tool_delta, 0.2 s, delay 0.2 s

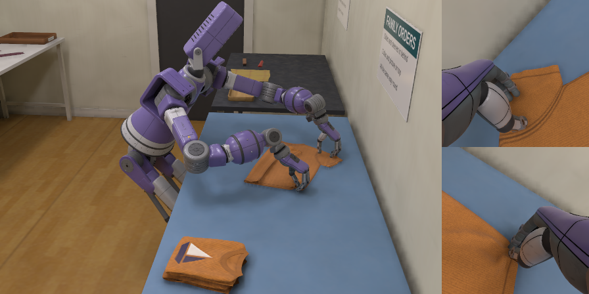R 295 904 1599, 5 100 -1, 93 -5 -36, 0, tips 17 48 121, 21 57 126, 5 52 124, -13 49 122. L 455 897 1875, -16 99 6, -92 -17 36, 37, tips 15 -21 124, 21 -73 125, 4 -73 125, -12 -74 121. Base. Camera 1720, 0 42 91, 100 0 0

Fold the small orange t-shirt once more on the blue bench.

R500500501500500500500t503530481i499474488m500491494r500500500 L501497497501500500501t500501500i500500500m500500500r500500500 B500500500
